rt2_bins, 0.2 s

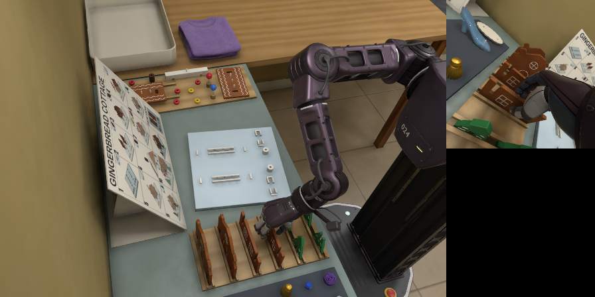R 508 92 915, 7 0 -100, 100 -6 7, 26, tips 13 20 104, 20 59 106, 5 58 105, -8 34 56, -18 33 50. Base. Camera 770 432 1750, -20 -58 -79, -96 27 5

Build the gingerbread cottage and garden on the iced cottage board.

0 128 128 128 128 128 128 206 128 132 128 128 123 128 128 124 128 128 128 128 128 128 128 128 128 128
